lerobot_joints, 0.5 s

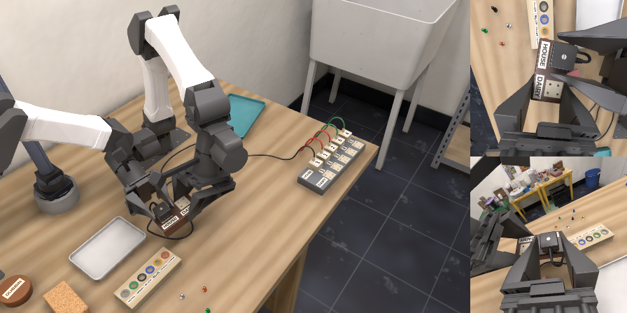R joints 78 38 89 53 161 -83, 315 66 129, 93 -19 -32, -24 -96 -12, 42. L joints 20 6 106 62 75 96, 335 108 103, -1 -27 -96, -97 24 -6, 50. Camera 767 -289 789, -44 59 -68, 80 60 1
{"right_j1.pos": 78.2, "right_j2.pos": 37.9, "right_j3.pos": 88.7, "right_j4.pos": 53.0, "right_j5.pos": 161.5, "right_j6.pos": -82.9, "right_grip.pos": 56, "left_j1.pos": 20.2, "left_j2.pos": 6.4, "left_j3.pos": 106.1, "left_j4.pos": 62.4, "left_j5.pos": 75.4, "left_j6.pos": 96.5, "left_grip.pos": 66}

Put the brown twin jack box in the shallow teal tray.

{"right_j1.pos": 81.2, "right_j2.pos": 35.2, "right_j3.pos": 89.4, "right_j4.pos": 55.1, "right_j5.pos": 160.7, "right_j6.pos": -78.3, "right_grip.pos": 74, "left_j1.pos": 19.4, "left_j2.pos": 6.8, "left_j3.pos": 105.9, "left_j4.pos": 62.6, "left_j5.pos": 74.2, "left_j6.pos": 95.3, "left_grip.pos": 53}
